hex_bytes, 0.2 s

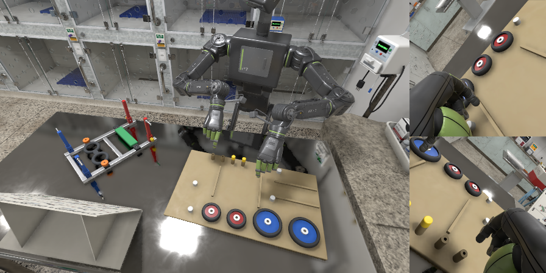R 53 634 637, -5 99 -16, -19 -16 -97, 31, tips 14 15 124, 15 79 125, 6 44 74, -10 40 66, -21 39 60. L 220 631 488, 2 100 -9, 50 7 87, 32, tips 15 -14 124, 15 -79 125, 7 -43 74, -10 -40 66, -22 -39 60. Base. Camera 725, 1 69 73, 100 -1 0

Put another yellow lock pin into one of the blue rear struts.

8258087FF8027F77FEABF8008008008008008008008008008008008008008008007DA805809800800800AB6800800800800800800800800800800800800800800800800800800
